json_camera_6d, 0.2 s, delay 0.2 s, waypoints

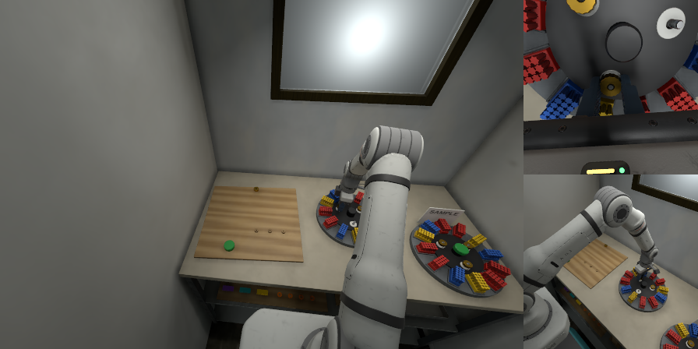R 368 149 955, 1 74 68, -29 65 -70, 24. Base. Camera 807, 0 -74 -67
{"arm": {"position": [0.368, 0.149, 0.955], "rotation": [0.957, 0.191, -0.217, -0.289, 0.648, -0.705], "gripper": 0.024}, "base": [0.000, 0.000, 0.000]}

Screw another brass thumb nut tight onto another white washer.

{"arm": {"position": [0.368, 0.148, 0.954], "rotation": [0.308, 0.649, -0.695, -0.951, 0.210, -0.226], "gripper": 0.017}, "base": [-0.001, 0.000, 0.001]}
